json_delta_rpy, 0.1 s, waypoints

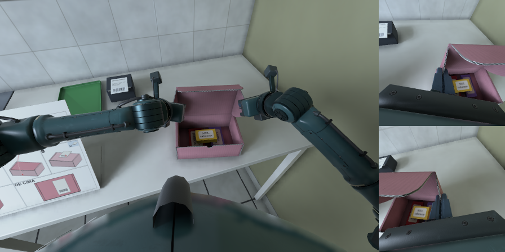R 537 -214 1001, 75 17 -63, 25 -97 4, 2. L 532 21 1000, 76 -22 -61, -28 -96 -1, 2. Base. Head -4 49. Camera 107 -5 1397, 65 -4 -76, -6 -100 0

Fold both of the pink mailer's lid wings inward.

{"right": {"position": {"x": -14.9, "y": 16.0, "z": -9.1}, "rotation": {"roll": 3.8, "pitch": -9.1, "yaw": -18.0}, "grip": 0.00}, "left": {"position": {"x": -17.7, "y": -18.2, "z": -8.5}, "rotation": {"roll": -3.9, "pitch": -7.7, "yaw": 18.0}, "grip": 0.00}, "base": {"forward": 0.1, "left": 0.2, "turn_left": 0.0}, "head": {"pan": 0.0, "tilt": -0.1}}
